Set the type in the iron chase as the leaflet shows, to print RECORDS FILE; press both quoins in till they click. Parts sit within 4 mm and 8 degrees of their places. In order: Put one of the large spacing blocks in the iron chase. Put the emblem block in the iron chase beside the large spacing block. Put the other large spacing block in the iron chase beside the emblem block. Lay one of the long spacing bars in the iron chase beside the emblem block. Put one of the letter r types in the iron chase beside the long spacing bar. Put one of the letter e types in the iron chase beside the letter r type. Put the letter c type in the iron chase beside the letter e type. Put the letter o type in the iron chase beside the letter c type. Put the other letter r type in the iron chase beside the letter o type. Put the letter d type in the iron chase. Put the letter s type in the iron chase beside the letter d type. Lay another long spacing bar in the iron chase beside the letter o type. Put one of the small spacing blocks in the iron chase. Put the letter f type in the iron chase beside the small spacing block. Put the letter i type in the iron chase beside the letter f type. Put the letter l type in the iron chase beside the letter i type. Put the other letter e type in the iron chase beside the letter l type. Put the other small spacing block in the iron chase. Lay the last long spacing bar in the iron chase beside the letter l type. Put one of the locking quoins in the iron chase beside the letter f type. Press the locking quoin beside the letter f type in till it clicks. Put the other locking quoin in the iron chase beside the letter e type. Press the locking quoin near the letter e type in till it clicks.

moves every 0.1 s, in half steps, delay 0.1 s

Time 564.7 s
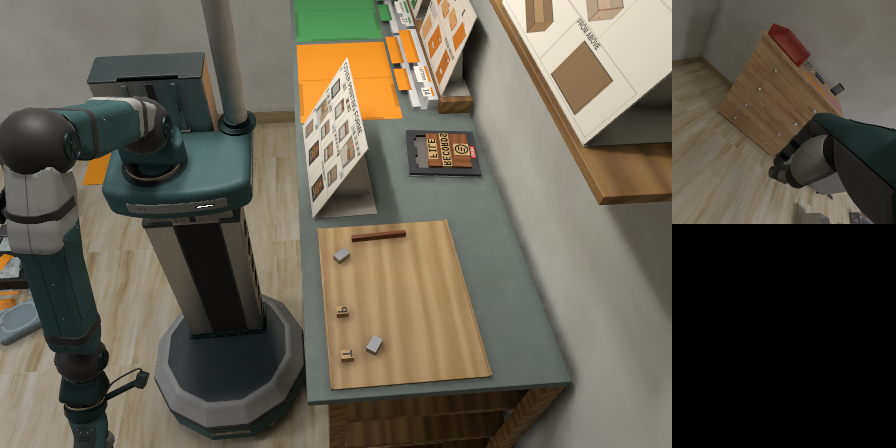C550 R402749317495600499502499400000t515537625i517551625m506544574e401618384

R581520600502480501500t500502499i500499500
R583520600502478501500t500506498i501494498m500499499
R583520600500476502500t500506498i501492498m500500497
R583520602500474500500i501494498
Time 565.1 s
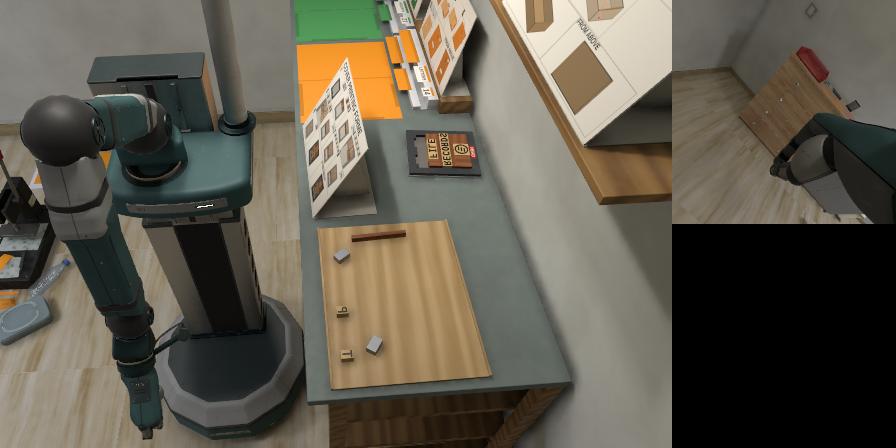C550 R419753339493600498518500402000t515540625i517551625m506544573e410614387

R581520602500474500500t501505499i501496499m500500497
R581520602500470502500t500504499i500499500m500500498
R583522602500468502500m500499500
R583520602500466500500t500505498i500498499m500500501
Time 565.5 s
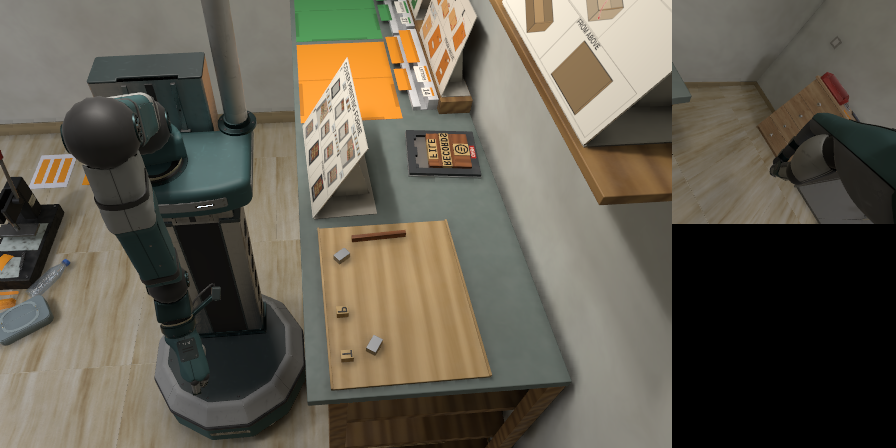C550 R435757361492600496539499408000t515539625i517550625m506544570e422616388

R584520604500464500500
R584520604500460502500
R584520604500458502500t500503499i500501500m500500501
R584520604500456500500t500504499i500501500
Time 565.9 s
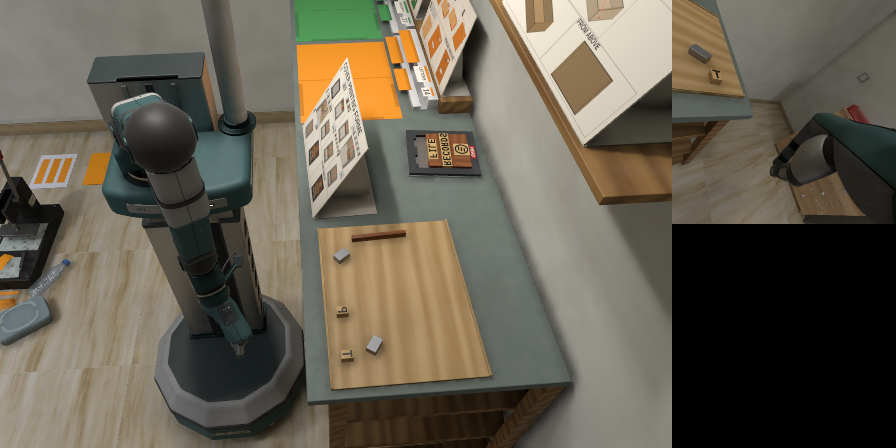C550 R452761382492599493563500422000t515538625i517549625m506544571e440621391

R584522606500454500500m500500501
R584520604500454500500m500500501
R560514574500468500500m500500501
R529506534500486500500t500504499i500502500m500500501
